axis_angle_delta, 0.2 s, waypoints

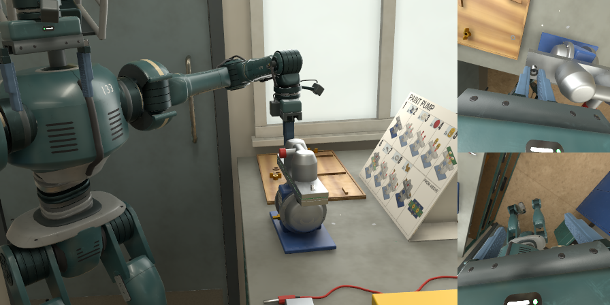R 320 -148 425, 0 0 -100, 0 -100 0, 110. L 328 445 194, 1 0 -100, 77 -64 1, 15. Base. Camera 1057 -465 558, -69 65 -31, 70 71 -6

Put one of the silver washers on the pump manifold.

right position: 0.0 0.0 0.0
left position: 0.0 -0.1 -1.0; rotation: -0.33 -0.73 -0.59 0.2; gripper: 0.8
base: 0.0 0.0 0.0
